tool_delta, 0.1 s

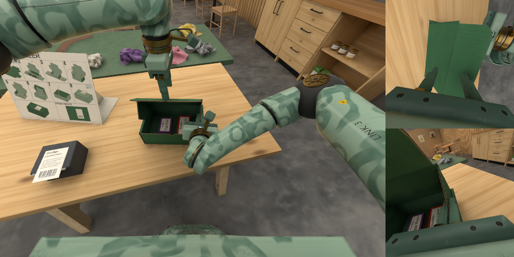R 29 406 356, 5 32 94, 100 5 -7, 2. L -82 279 363, 1 100 -1, -4 0 -100, 55. Base. Head 0 53. Camera 528, 0 80 60, 100 0 0

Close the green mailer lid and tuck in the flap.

R499500501500497500498 L499509526501500499501 B500500500 E499500
